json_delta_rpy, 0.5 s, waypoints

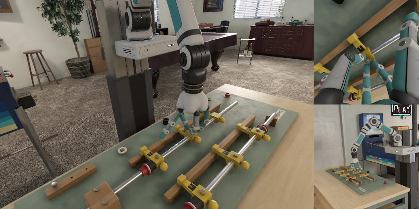R 566 -189 84, 0 0 -100, 100 0 0, 18, tips 0 -16 146, 110 -36 132, 10 14 147, -10 14 146, -110 -36 132. Base. Camera 865 -600 452, -67 58 -47, 67 74 -6

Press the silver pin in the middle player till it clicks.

{"arm": {"position": {"x": -3.3, "y": 0.6, "z": 14.8}, "thumb": {"thumb_x": 0.0, "thumb_y": 0.2, "thumb_z": 0.2}, "index": {"index_x": 3.4, "index_y": -1.0, "index_z": -3.4}, "middle": {"middle_x": 0.0, "middle_y": -0.2, "middle_z": 0.0}, "ring": {"ring_x": 0.4, "ring_y": -0.4, "ring_z": 0.1}, "little": {"little_x": -4.2, "little_y": -1.0, "little_z": -4.2}}, "base": {"forward": 0.0, "left": 0.1, "turn_left": 0.0}}
